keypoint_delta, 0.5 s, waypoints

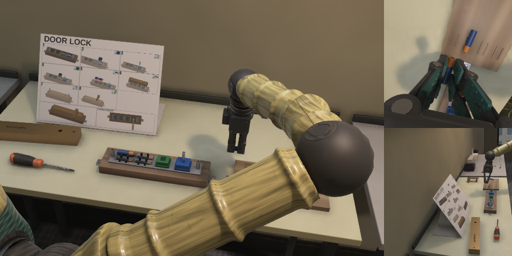R 171 808 957, 3 99 12, -16 13 -98, 13. Base. Camera 910, 3 62 79, 100 -5 0

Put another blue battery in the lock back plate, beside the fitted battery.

R312470493498500495499499504 B500500500
